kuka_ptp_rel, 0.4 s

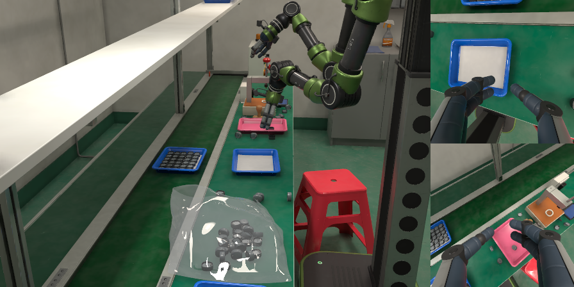R joints 43 2 133 48 -103 89, 468 -446 363, 52 -30 -80, -50 -86 0, 26, tips 0 -22 145, 12 21 146, -12 21 147. L joints -56 13 85 1 -70 143, 408 -166 127, 25 29 -92, 9 -96 -28, 27, tips 0 23 146, 12 -21 147, -12 -21 147. Torso joints 708. Base. Camera 318 1670 749, 15 -92 -36, -99 -15 -2

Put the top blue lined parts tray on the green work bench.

R: PTP_REL {A1 0.02, A2 0.09, A3 -0.19, A4 0.01, A5 0.03, A6 -0.05}
R: GRIP(26.4)
L: PTP_REL {A1 0.55, A2 -2.57, A3 5.79, A4 2.91, A5 0.34, A6 -1.23}
